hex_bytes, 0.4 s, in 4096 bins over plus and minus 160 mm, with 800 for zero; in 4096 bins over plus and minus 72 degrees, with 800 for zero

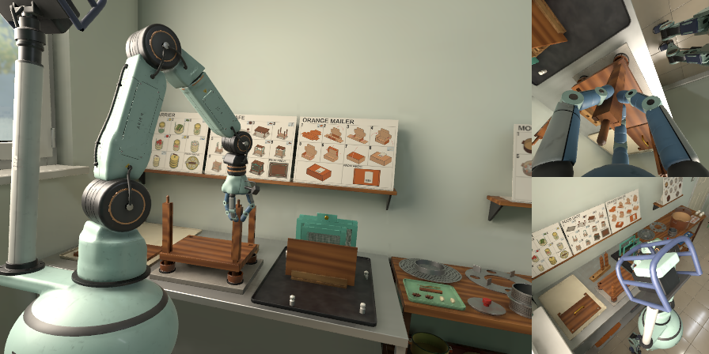R -83 283 1024, 2 100 9, -96 5 -26, 13, tips 0 -19 146, 2 1 144, -19 11 146. Base. Camera 533, 1 14 99, 100 -5 0

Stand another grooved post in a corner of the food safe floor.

809805877800800800FFF800800800800800800800800800800800800
